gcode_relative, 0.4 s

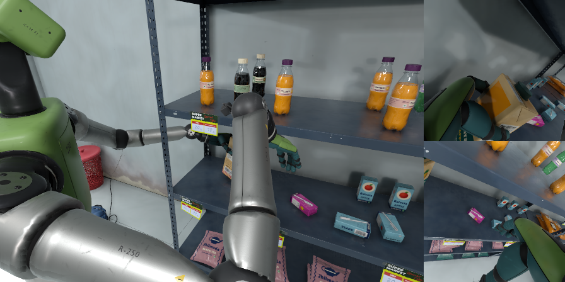R 579 -166 291, 0 0 -100, 99 17 0, 96, tips 15 -12 123, 21 106 124, 4 106 125, -13 107 122, -28 104 102. L 696 210 156, 32 -86 -41, -94 -35 0, 69, tips 14 -5 126, 22 -92 127, 5 -87 125, -10 -43 55, -22 -42 51. Camera 221 -589 634, 37 83 -43, 91 -41 -1

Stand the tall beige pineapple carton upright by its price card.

T1 G91 G1 X0.0 Y0.1 Z0.0
T2 G91 G1 X-29.5 Y-12.5 Z1.0 A-0.4 B0.1 C-15.8 S54.4
T2 M100 (middle) -0.4 -0.4 1.0
